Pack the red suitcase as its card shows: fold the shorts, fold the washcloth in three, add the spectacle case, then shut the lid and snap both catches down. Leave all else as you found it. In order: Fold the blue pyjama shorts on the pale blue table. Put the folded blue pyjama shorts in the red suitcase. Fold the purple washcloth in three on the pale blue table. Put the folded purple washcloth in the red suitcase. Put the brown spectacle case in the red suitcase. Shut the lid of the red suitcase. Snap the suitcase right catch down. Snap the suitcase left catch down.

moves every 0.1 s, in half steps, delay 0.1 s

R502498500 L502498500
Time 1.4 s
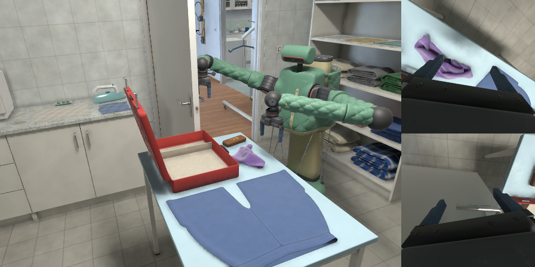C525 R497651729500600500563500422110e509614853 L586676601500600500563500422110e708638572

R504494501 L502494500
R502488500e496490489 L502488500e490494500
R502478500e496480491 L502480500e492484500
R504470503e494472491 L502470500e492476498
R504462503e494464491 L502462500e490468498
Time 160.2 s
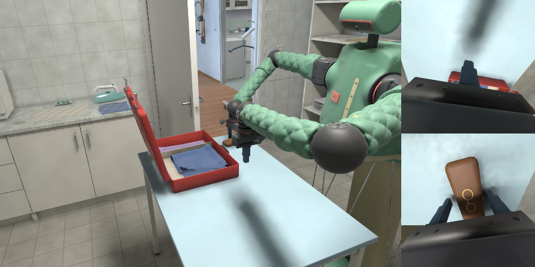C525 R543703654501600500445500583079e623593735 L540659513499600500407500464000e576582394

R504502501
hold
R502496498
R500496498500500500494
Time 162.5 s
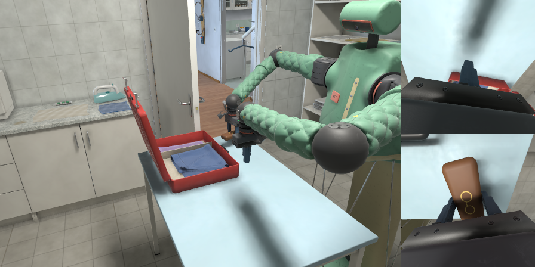C525 R540691653500600500446500584059e625592736 L540659512499600500407500464000e576582393

R456454487500504500500
R446458483500504500500
R439464481500506500500
R437470481500506500500
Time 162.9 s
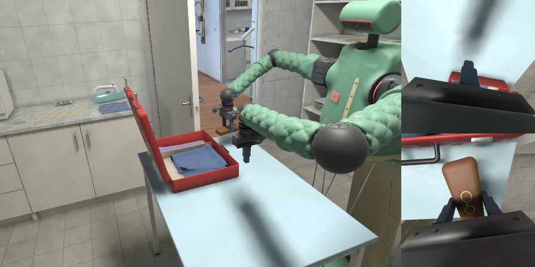C525 R531682650500600500449500586059e619591734 L540659513500600500407500464000e576582393

R437480481500504500500
R439488481500504502500
R440492484500506502500e428488475
R438492483502506500500e426488471
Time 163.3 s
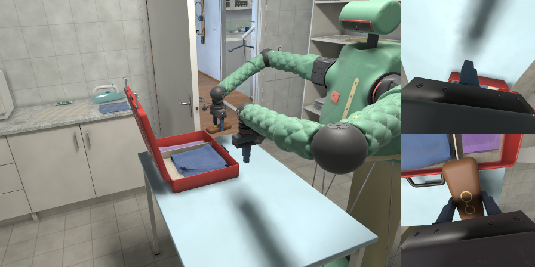C525 R517678646500600500452500588059e606589730 L540659513500600500407500464000e576582393

R436494483502506500500e427490469
R436496483e430492465
R434494484500504502500e432490466
R436494485500506502500
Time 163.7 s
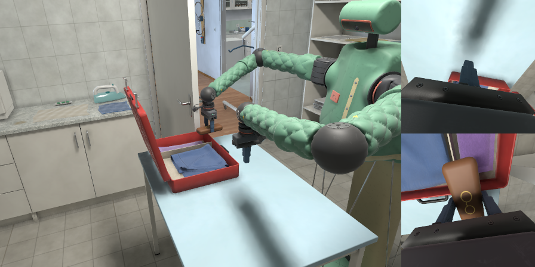C525 R504678643500600500456500590059e593587725 L540659512500600500407500464000e576582393

R436494485500506500500
R438494485500506500500
R436496485
R433500486500504502500
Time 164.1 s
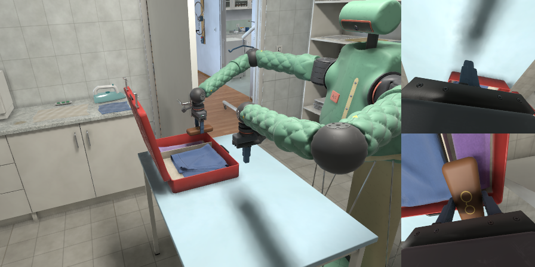C525 R490677640501600500459500591059e581586718 L540659512500600500407500464000e576582393

R431506490502504502500e434500454
R428512491502504502500e431502449
R438518491500504500500e437502450
R452526494500504500500e446510456
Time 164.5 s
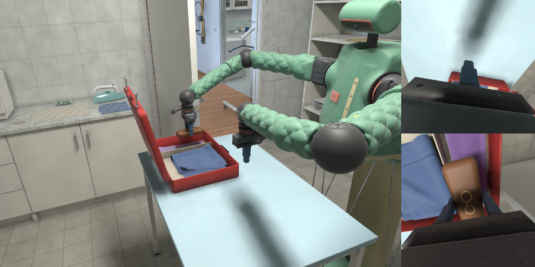C525 R474679638500600500462500592059e570585710 L540659512499600500407500464000e576582393

R470534498
R484542499
R492548498
R496548499
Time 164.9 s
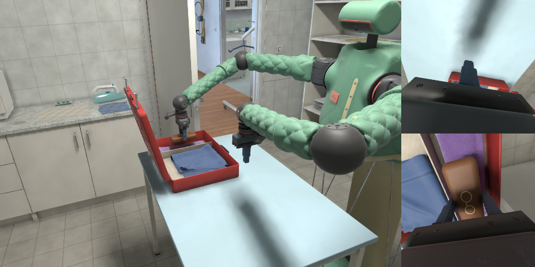C525 R465688637500600500464500593059e563588705 L540659513499600500407500464000e576582393

R500538498
R502526498
R502508498
hold
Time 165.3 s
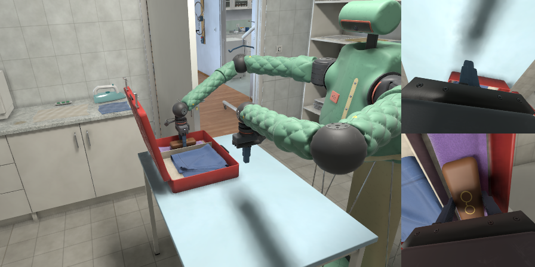C525 R464697637500600500464500593059e561591703 L540659513500600500407500464000e576582393

hold
hold
hold
R502498500
R502500498
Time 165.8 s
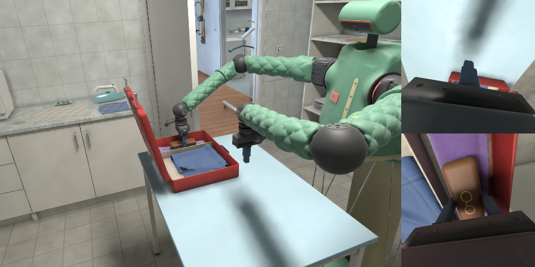C525 R464697637500600500464500593059e561591703 L540659512499600500407500464000e576582393

R502502498
R502502498
R502504498
R502504498
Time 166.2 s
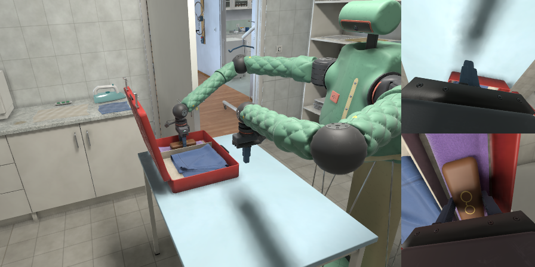C525 R464699637500600500464500593059e561592703 L540659512500600500407500464000e576582393

R502502500
R502494498
hold
hold
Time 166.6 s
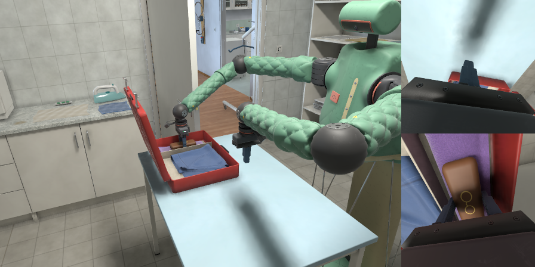C525 R464699637500600500464500593059e561592702 L540659512499600500407500464000e576582393

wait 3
R502496498500500500490
hold
hold
R502496500
hold
hold
R502496498500500502510
R502496498500500502506
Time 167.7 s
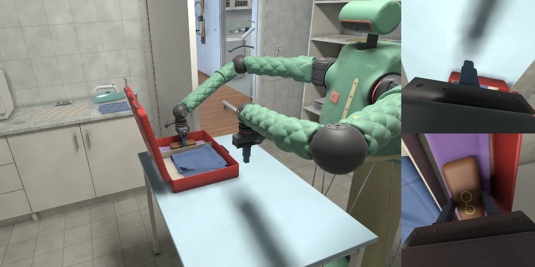C525 R464699637500600500464500593059e561592702 L540659512500600500407500464000e576582393

hold
hold
R502494498500500500506
R502488498
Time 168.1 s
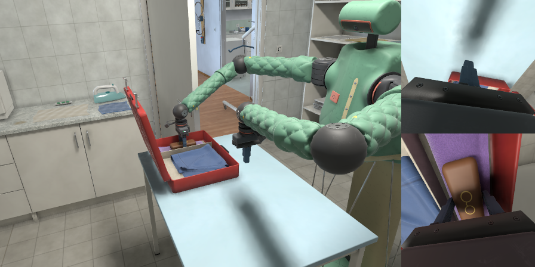C525 R464699637500600500464500593065e561592703 L540659513500600500407500464000e576582393

R502478498
R502462498
R502444498
R503430496
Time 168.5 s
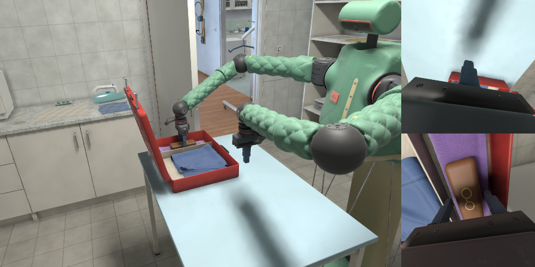C525 R463694637500600500464500593072e562591703 L540659513500600500407500464000e576582393

R505428497
R502452498
hold
R502498498
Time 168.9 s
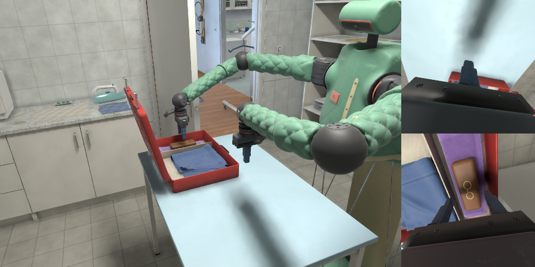C525 R464683637499600500464500593072e564588706 L540659512499600500407500464000e576582393

hold
hold
hold
R504494501
hold
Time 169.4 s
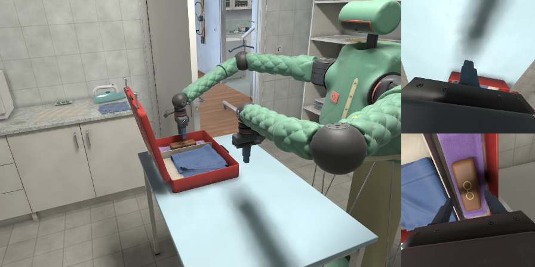C525 R464683637500600500464500593072e564588706 L540659513500600500407500464000e576582393

hold
R503494496
R503486495
R504474491
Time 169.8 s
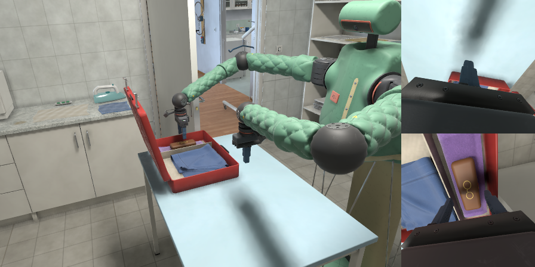C525 R464683637500600500464500593072e564588706 L540659513499600500407500464000e576582393

R504458482e483486484
R503442474502500500503
R503426468
R503418466
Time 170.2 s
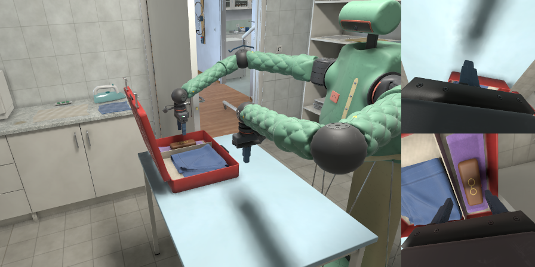C525 R464673633500600500464499593075e564584705 L540659512499600500407500464000e576582393

R501416465
R497418463e476474477
R495416462e471472472
R494416460500500498503e470474469
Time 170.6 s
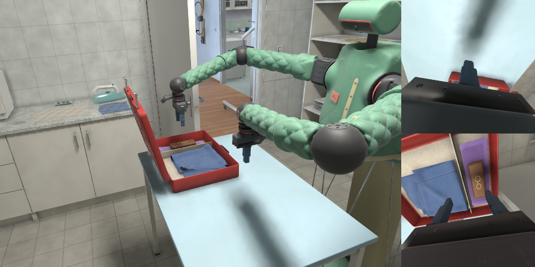C525 R464658626499600500464499593075e562579704 L540659512500600500407500464000e576582393

R490414457e466472465
R486416458500500500504
R485414456
R483416456
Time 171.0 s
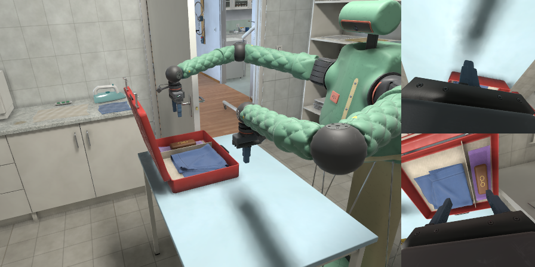C525 R461638617500600500464500593079e558573699 L540659512500600500407500464000e576582393

R480420457
R480422457500500500503
R477422454e458468444
R475424454
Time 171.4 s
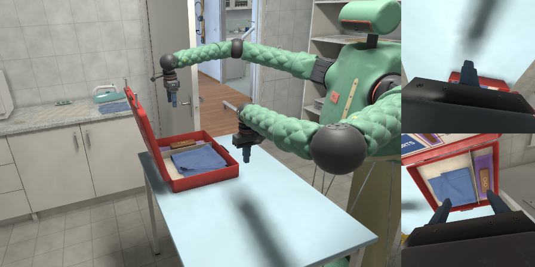C525 R456624609500600500464500593082e553567692 L540659512500600500407500464000e576582393

R473422452
R472422449500500498500
R466418446
R462422447502500498503
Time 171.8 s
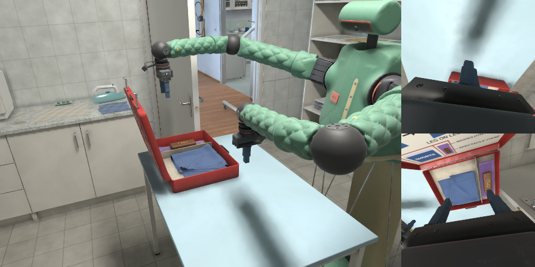C525 R449606597501600500464500593082e546559682 L540659512499600500407500464000e576582393

R456428446502500498500e450468406
R454442448500500498500e450474404
R448460453500500498500
R442476455
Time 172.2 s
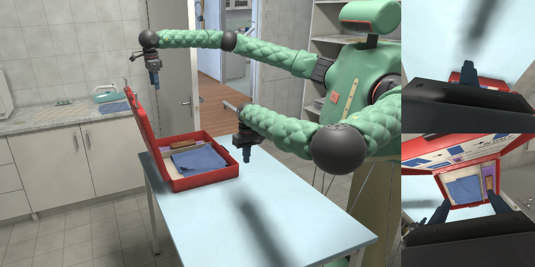C525 R439593587503600501464500593085e538552666 L540659512500600500407500464000e576582393

R435490458502500498500
R433498460503500496500
R436506462
R441506468502500498500
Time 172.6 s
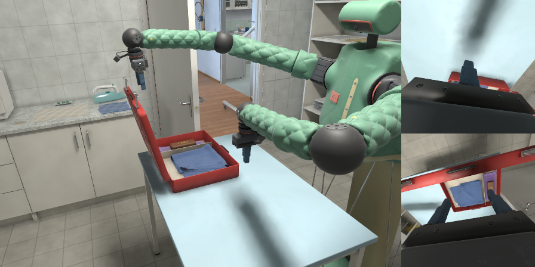C525 R424591578506600502464500593085e530551647 L540659512500600500407500464000e576582394

R457504479
R474504487
R491500496
hold
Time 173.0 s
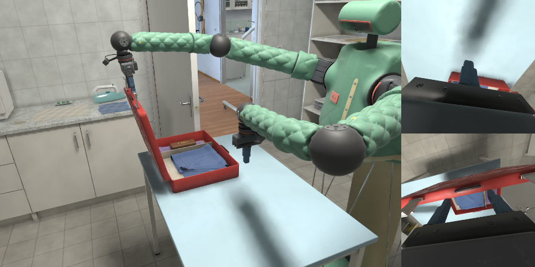C525 R415593574507600503464500593085e525553632 L540659512500600500407500464000e576582394

hold
hold
R502502498
R502506498
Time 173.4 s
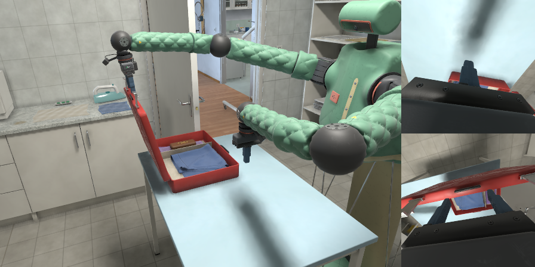C525 R415593574507600503464500593085e525553631 L540659512499600500407500464000e576582394

R502512498
R504514499
R504518499
R504516501
